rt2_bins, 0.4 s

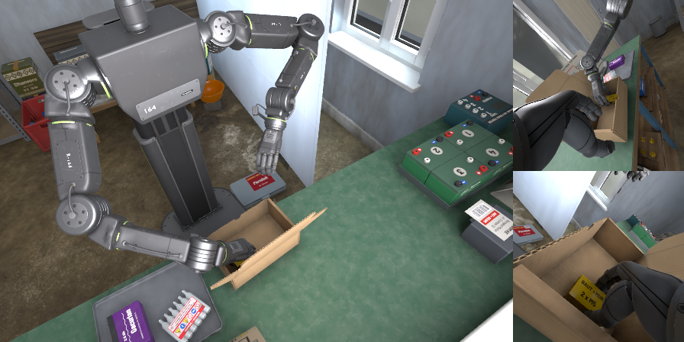R 492 -52 780, 0 0 -100, 0 100 0, 35, tips 12 13 104, 17 60 105, 3 60 105, -11 55 102, -23 73 92. L 360 151 932, 10 -15 -98, -55 82 -17, 44, tips 13 -11 104, 18 -68 105, 3 -67 105, -10 -68 102, -23 -70 92. Base. Camera 871 -189 1616, -56 34 -75, 59 81 -8

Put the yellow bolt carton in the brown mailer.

0 128 128 128 128 128 128 123 128 116 130 128 137 129 128 135 129 128 131 128 128 130 128 128 128 128 128 128 128 117 128 128 128 128 128 128 128 128 128 128 128 128 128 128 128 128 128 128
